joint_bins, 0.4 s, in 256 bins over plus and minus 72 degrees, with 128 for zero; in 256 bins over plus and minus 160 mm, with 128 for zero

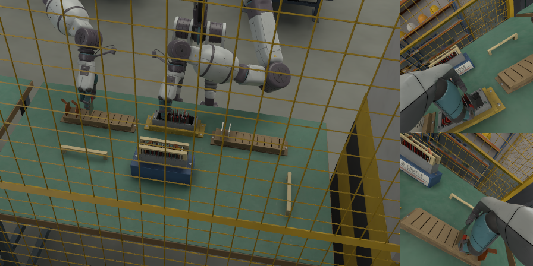R joints 81 76 -78 123 45 -59 59, 624 -356 111, 0 -1 -100, 100 -2 0, 29, tips 22 24 153, 22 91 155, 9 56 80. L joints 63 24 -62 121 19 -101 68, 597 -47 96, 0 -3 -100, -100 0 0, 31, tips 21 -23 153, 22 -93 155, 9 -55 80. Torso joints 510. Base. Camera 2002 209 1420, -70 -5 -71, -14 99 6

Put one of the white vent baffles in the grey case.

132 130 132 130 139 128 115 29 128 128 128 128 128 128 128 128 128 128 131 131 130 131 127 126 91 128 135 128 128 121 128 128 130 135 128 128 128 128
